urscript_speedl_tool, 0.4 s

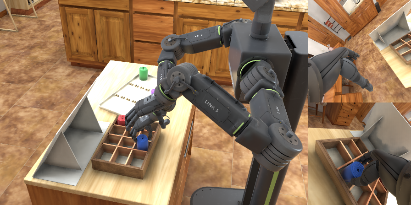R -39 952 1092, 0 100 0, -99 0 -14, 44, tips 12 10 105, 20 67 106, 5 66 106, -8 35 50, -18 34 45. L -15 617 770, 0 100 0, 100 0 -9, 81, tips 13 10 103, 18 -89 104, 3 -90 105, -11 -90 102, -24 -88 86. Base. Camera 1809, 1 57 82, 100 -1 0

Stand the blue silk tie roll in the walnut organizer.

speedl(in_tool([0.000, 0.000, 0.032, 0.00, 0.00, 0.00]), a=5) # right
rq_move(163) # right
set_thumb([0.002, 0.000, 0.001]) # right
set_index([0.000, 0.000, 0.000]) # right
set_middle([0.000, 0.000, 0.000]) # right
set_ring([0.000, 0.000, 0.000]) # right
set_little([0.000, 0.000, 0.000]) # right
speedl(in_tool([0.000, 0.000, 0.000, 0.00, 0.00, 0.00]), a=5) # left
rq_move(0) # left
set_thumb([0.000, 0.000, 0.000]) # left
set_index([0.000, 0.000, 0.000]) # left
set_middle([0.000, 0.000, 0.000]) # left
set_ring([0.000, 0.000, 0.000]) # left
set_little([0.000, 0.000, 0.000]) # left
set_base([0.000, 0.000, 0.000])
